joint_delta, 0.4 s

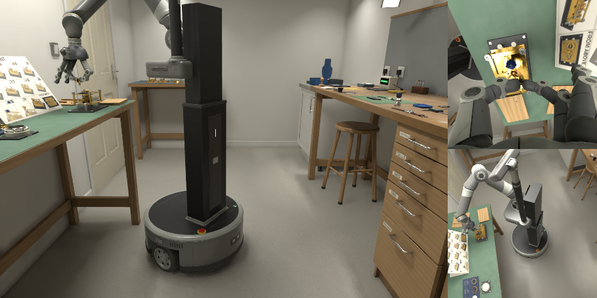R joints -15 31 38 111 -42 52 34, 417 369 1025, 4 2 -100, 93 36 5, 2, tips 0 -16 158, 30 103 173, 0 10 160, -30 96 176. Torso joints 842. Base. Camera -1026 1202 1130, 53 -79 -30, -83 -56 0

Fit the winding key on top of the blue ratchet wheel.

R496503526527488483428498t500505498i500498501m500492496r500500500 B500500500
